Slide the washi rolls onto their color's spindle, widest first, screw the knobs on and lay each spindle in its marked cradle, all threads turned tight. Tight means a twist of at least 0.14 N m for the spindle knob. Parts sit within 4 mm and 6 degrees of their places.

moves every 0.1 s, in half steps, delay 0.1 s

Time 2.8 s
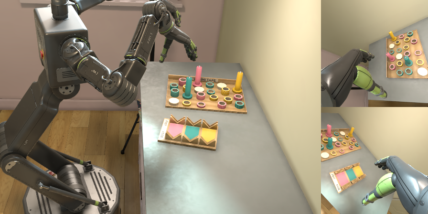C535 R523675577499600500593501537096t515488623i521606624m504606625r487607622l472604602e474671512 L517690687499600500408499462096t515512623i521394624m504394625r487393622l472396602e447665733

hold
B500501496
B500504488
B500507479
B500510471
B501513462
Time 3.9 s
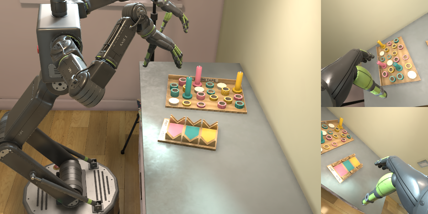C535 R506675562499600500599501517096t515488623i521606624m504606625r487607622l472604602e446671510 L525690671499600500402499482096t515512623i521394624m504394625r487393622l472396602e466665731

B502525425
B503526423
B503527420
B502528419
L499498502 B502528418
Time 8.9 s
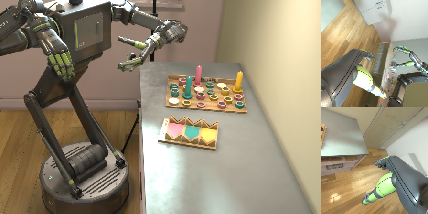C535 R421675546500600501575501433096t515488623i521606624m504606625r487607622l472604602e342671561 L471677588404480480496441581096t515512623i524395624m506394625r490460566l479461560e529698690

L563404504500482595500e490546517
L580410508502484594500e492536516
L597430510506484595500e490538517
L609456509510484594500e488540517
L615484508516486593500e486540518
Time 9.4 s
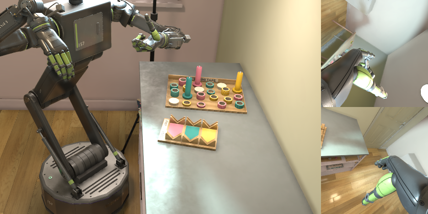C535 R421675546500600501575501433096t515488623i521606624m504606625r487607622l472604602e342671561 L493653587460416465532451581096t515512623i524395624m506394625r490460566l479461560e527709695

L614510506522488593500e484540518
L606536506526492593500e484538518
L590560508529496590500e484536520
L572582508532500585500e482536521
L552594512536504584500e482534521
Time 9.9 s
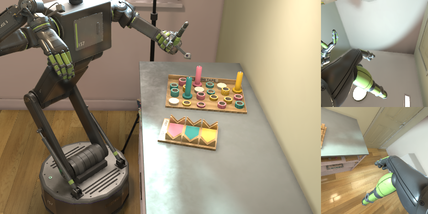C535 R421675546500600501575501433096t515488623i521606624m504606625r487607622l472604602e342671561 L525659587538426445558472577096t515512623i524395624m506394625r490460566l479461560e523719701

L528602516537508580500e483532523
L513608522540510575500e483530524
L534612541542502572500e485524532
L561616568546490571500e488518544
L564614588547484569500e489512550
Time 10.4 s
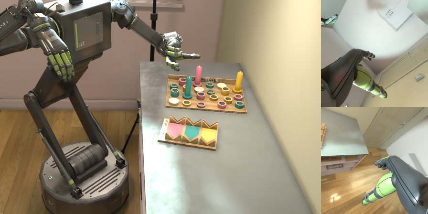C535 R421675546500600501575501433096t515488623i521606624m504606625r487607622l472604602e342671561 L536691592568492427573495568096t515512623i524395624m506394625r490460566l479461560e519727708

L546604598545484568500e489510548
L526594603542486564500e488508546
L512582604540488558500e490504544
L500568605539490552500e491502541
L491554603536492549500e492500537
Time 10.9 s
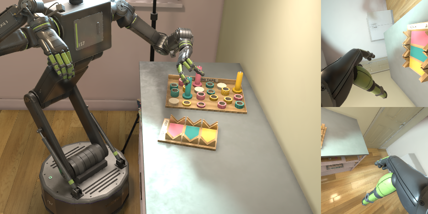C535 R421674546500600501575501433096t515488623i521606624m504606625r487607622l472604602e342671561 L546721619559561447563507578096t515512623i524395624m506394625r490460566l479461560e515730722

L484544600533492546500e492498535
L480534597532492542500e491496533
L476526592530494538500e493496530
L476516584526496533500e494496528
L476510580525498529500e495494524
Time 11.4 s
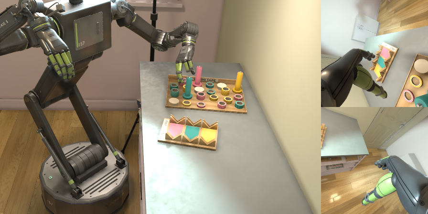C535 R421675546500600501575501433096t515488623i521606624m504606625r487607622l472604602e342671561 L540735649526593475554507584096t515512623i524395624m506394625r490460566l479461560e512730734

L478506573522498526500e495494522
L480504564520498522500e496494519
L482500556519500518500e497494515
L484498547516500515500e499494513
L488496536511500512500e498496511
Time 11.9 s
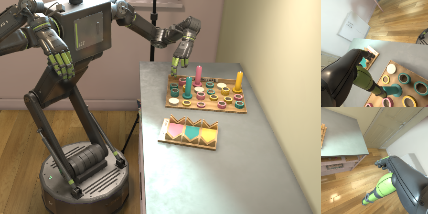C535 R421674546500600501575501433096t515488623i521606624m504606625r487607622l472604602e342671561 L534736666507599493552503585096t515512623i524395624m506394625r490460566l479461560e511729739

L490496529508500508500e498498509
L492498520507500504500e499498504
L496498511
hold
hold
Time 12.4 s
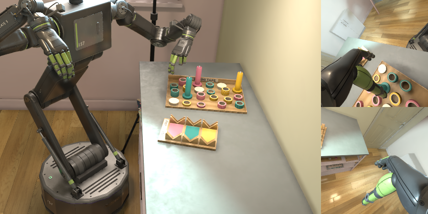C535 R421674546500600501575501433096t515488623i521606624m504606625r487607622l472604602e342671561 L532736673500600500552500585096t515512623i524395624m506394625r490460566l479461560e511728741

hold
hold
L498516500t500492501i500511501m500508500e495496514
L496534499t500488501i500515501m500512500e490490529
L494558501500500502500t500487501i500513500m500512500e485488541
L496574501t500488500i500511500m500512500e479500534
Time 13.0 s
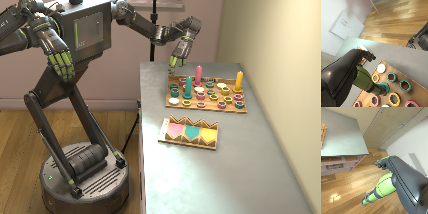C535 R421674546500600501575501433096t515488623i521606624m504606625r487607622l472604602e342671561 L531741673500600500552500585082t515503624i524407626m506403625r490460566l479461560e509726746

L498582500498500500500t500487500i500511500m500512500
L498580500t500489500i500505500m500511500
L498564500t500495500i500504500m500505500
L498544500t500499500i500501500m501500500
L500520500t500492499i499506499m500504499r500499499l500500499
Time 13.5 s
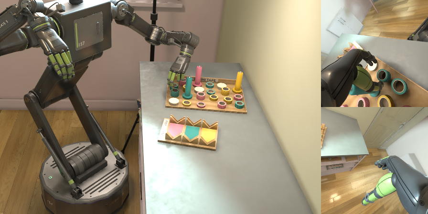C535 R421674546500600501575501433096t515488623i521606624m504606625r487607622l472604602e342671561 L531760673499600500552500585056t515488624i524418625m506418625r490460566l479461560e503730748

L500504502t500499500i500501500m500502500r500499500l500501500
Lt500491499i500505500m500506499r500500499l500500499
Lt500503500i500498500m500500501r500500501l500500501
Li500498500m500499500
hold
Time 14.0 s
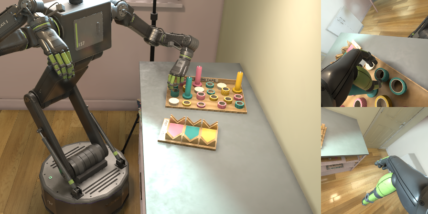C535 R421674546500600501575501433096t515488623i521606624m504606625r487607622l472604602e342671561 L531763673500600500552500585045t515482624i524422625m506422625r490460565l478461559e502731749

Lm500499500
hold
L500496500
hold
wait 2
L499510504
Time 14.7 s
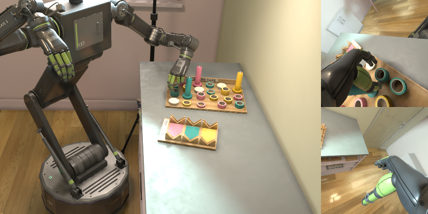C535 R421674546500600501575501433096t515488623i521606624m504606625r487607622l472604602e342671561 L531762673500600500552500585052t515487624i524419625m506419625r490460566l478461560e503731748

L499522506
L501526504
L500524502t500494500i500506500m500506500
L498518500t500497500i500501500m500501500l500500499
L498514500t500493500i500503500m500503500r500500498l501500498
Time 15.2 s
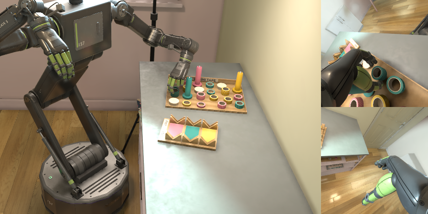C535 R421674546500600501575501433096t515488623i521606624m504606625r487607622l472604602e342671561 L531768674500600500552500585050t515486624i524420625m506421625r490460566l478461560e501732749

L500506500t500496500i500505500m500505500r500500499l501500500
Li500505500m500505500
Lt500497500i500505500m500505500r500500501l500500501
Lt500500501i500501500m500501500
Lt500495499i500502499m500502499r500500499l500500499
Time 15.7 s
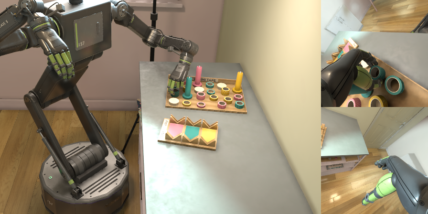C535 R421674546500600501575501433096t515488623i521606624m504606625r487607622l472604602e342671561 L531770674499600500552500585039t515480624i524427625m506426626r490460566l479461560e500733749

Lt501490498i500504499m500504498r500500497l500500497
Lt501487497i499505499m500505498l501500497
Lt501489498m500506499r500500497
L498496500t500493499m500505499r500500497l501499497
L498478500i500504500
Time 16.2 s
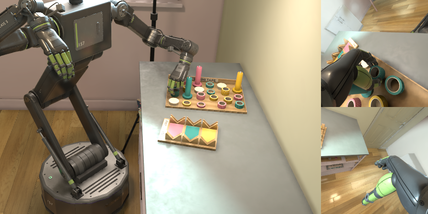C535 R421674546500600501575501433096t515488623i521606624m504606625r487607622l472604602e342671561 L531770674500600500552500585035t515478624i523428625m506427625r490460563l479461557e500733749

L500456502r500500497l500500498
L500430502r500500497l500500498
L500412500500498500500
L506402501500488500500r500499498l500499498
L510408500500480502500
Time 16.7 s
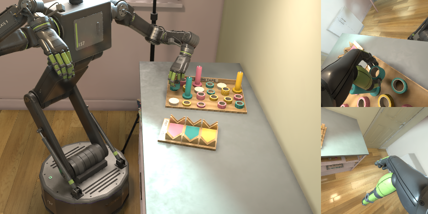C535 R421674546500600501575501433096t515488623i521606624m504606625r487607622l472604602e342671561 L531753673500600500550500586035t515479624i524429625m506427625r490460558l479460553e506727749

L516428498500474502500
L519450495500468500500r499499499l500499499e510492498
L521468495500464500500
L521476495498464500500
L522478497498466500500r500499499
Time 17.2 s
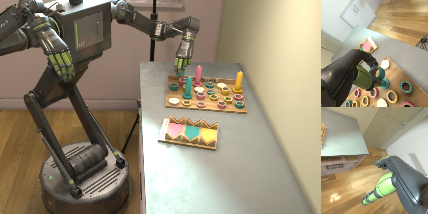C535 R421674546500600501575501433096t515488623i521606624m504606625r487607622l472604602e342671561 L536738672499600500527500596035t515479624i524429625m506427625r490458557l478459552e509724749

L522480497500466500500
L522480497500464498500
L522480497500464498500
L521478495500466500500
L521478495500466500500
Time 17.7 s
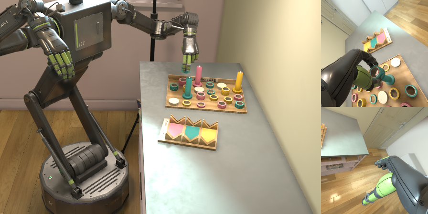C535 R421674546500600501575501433096t515488623i521606624m504606625r487607622l472604602e342671561 L542733671500600500494500600035t515479624i524429625m506427625r490458556l478458551e510722750

L521480495500466500500
L522480497500464500500
L522486497500464500500
L519496495500468498500
L512518497500480498500
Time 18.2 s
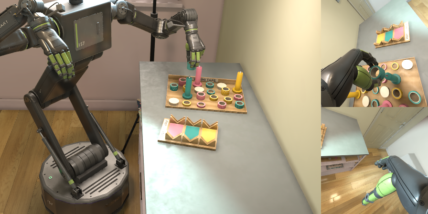C535 R421674546500600501575501433096t515488623i521606624m504606625r487607622l472604602e342671561 L548728670499600500462500592035t515479624i524429625m506427625r490458556l478458551e512720748

L504534499500490500500
L500526502
hold
hold
hold
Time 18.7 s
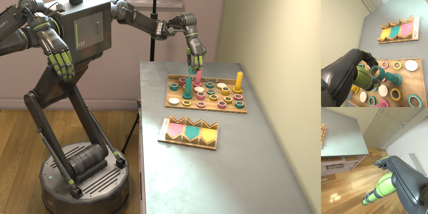C535 R421674546500600501575501433096t515488623i521606624m504606625r487607622l472604602e342671561 L550734669500600500452500588035t515479624i524429625m506427625r490458556l478458551e510722748

L488512501
L478526501
L480532503e475524506
L490530502e478522503
L496526501
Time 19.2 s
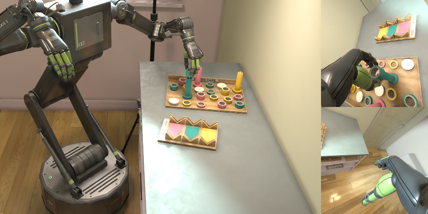C535 R421674546500600501575501433096t515488623i521606624m504606625r487607622l472604602e342671561 L547739669500600500452500588035t515479624i524429625m506427625r490458556l478458551e507725750

L498526500
L500534500
L500546500
L500552502
L500556502
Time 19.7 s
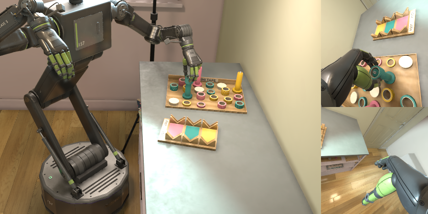C535 R421674546500600501575501433096t515488623i521606624m504606625r487607622l472604602e342671561 L547750669500600500453499588035t515479624i524429625m506427625r490458556l478458551e503729750

L500556500
L498554500
L498546500
L500532500t501494499i499503499m500503499
L500516502t500498500i500501500m500501500
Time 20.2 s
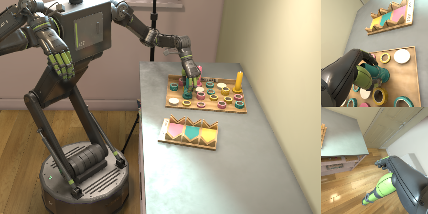C535 R421674546500600501575501433096t515488623i521606624m504606625r487607622l472604602e342671561 L546764669500600500453499588035t515479624i524429625m506427625r490458556l478458551e497734751

Lt500501500i500499500m500499500
Lt500503500i500497500m500497500
L500498500t500505500i500495500m500495500
Lt500507500i500492500m500493500r500501502l500501501
Lm500495500r500502506l501502506
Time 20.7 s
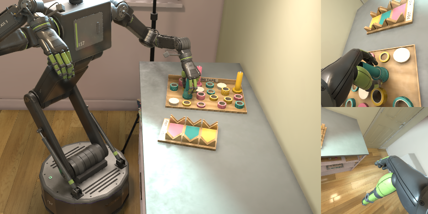C535 R421674546500600501575501433096t515488623i521606624m504606625r487607622l472604602e342671561 L547765669500600500452500588044t515483624i524425625m506423625r490458556l478458551e496735751

Lt500503500r500500505
Lr500501503l500501503
Lr500500502l500500502
Lr500500502l500500502
Lr500500502
Lr500500502l500500502
Lr500500502
Lr500500502
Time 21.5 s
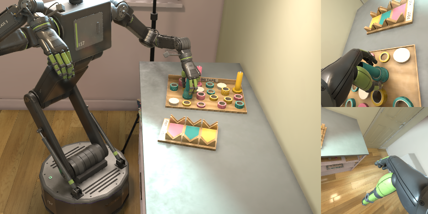C535 R421674546500600501575501433096t515488623i521606624m504606625r487607622l472604602e342671561 L547765669500600500452500588053t515487624i524420625m506419625r490459565l478461559e496735751

L498494500
L498478500r500501501
L500454502
L500426502
L499408504
L498398509e536468498
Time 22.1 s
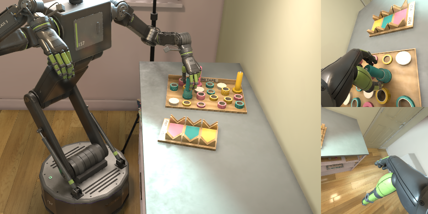C535 R421674546500600501575501433096t515488623i521606624m504606625r487607622l472604602e342671561 L547756669500600500453500588053t515487624i524420625m506419625r490460566l478461560e499732751

L496404517
L494430528
L496464534
L495486524
L498494511
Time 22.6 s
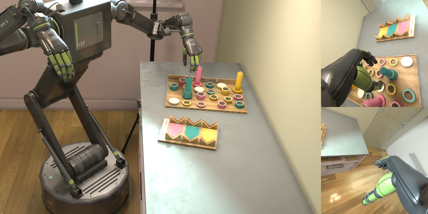C535 R421674546500600501575501433096t515488623i521606624m504606625r487607622l472604602e342671561 L546736674500600500452500588053t515487624i524420625m506419625r490460566l478461560e505724754

hold
hold
hold
hold
L499500502500498500500
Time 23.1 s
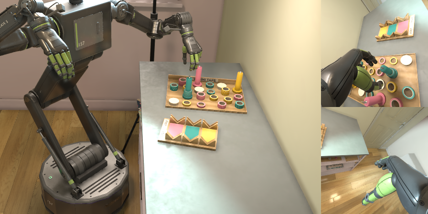C535 R421674546500600501575501433096t515488623i521606624m504606625r487607622l472604602e342671561 L546735676500600500452500588053t515487624i524420625m506419625r490460566l478461560e505724754

L498500509498494500500
L497502521499486502500
L494502536499478502500
L493502549499470502500e464508529
L492502561500462502500e457504537
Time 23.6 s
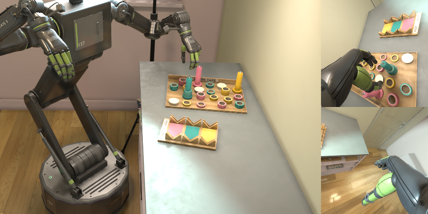C535 R421674546500600501575501433096t515488623i521606624m504606625r487607622l472604602e342671561 L545736681498600499441500581053t515487624i524420625m506419625r490460566l478461560e501725757

L491500566502460500500e455502537
L490498564502462500500e455498535
L491496558502466500500e460494532
L494494546501474498500e469492526
L497496530501484498500e481494517
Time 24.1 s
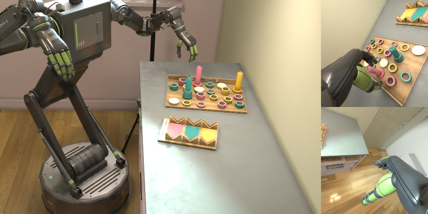C535 R421674546500600500575500433096t515488623i521606624m504606625r487607622l472604602e342671561 L543735698499600499417500556053t515487624i524420625m506419625r490460566l478461560e489726766

L499496513
hold
hold
L500500500
hold
L500512500
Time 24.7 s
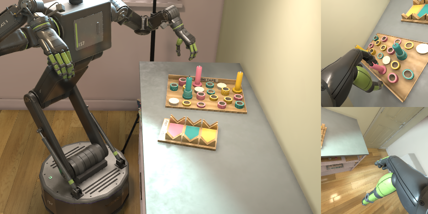C535 R421674546500600500575501433096t515488623i521606624m504606625r487607622l472604602e342671561 L543735701500600500415500552053t515487624i524420625m506419625r490460566l478461560e487725768

L500528500
L500550500
L500570498500498500500
L500580498
L500584500
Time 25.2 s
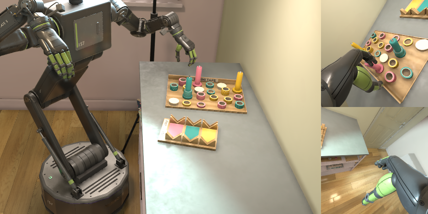C535 R421674546500600500575500433096t515488623i521606624m504606625r487607622l472604602e342671561 L543745701500600500415500552053t515487624i524420625m506419625r490460566l478461560e481729768

L500570502500500500500
L500552500
L500528500
L500510500
hold
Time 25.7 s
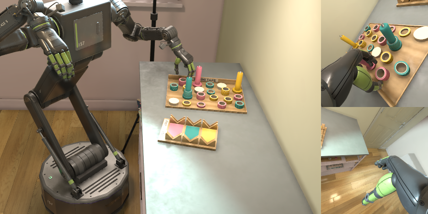C535 R421674546500600500575500433096t515488623i521606624m504606625r487607622l472604602e342671561 L542762701500600500414500552053t515487624i524420625m506419625r490460566l478461560e472734766

hold
hold
L501510498
L501522496
L501528498
L502526500t500494500i500506500m500506500
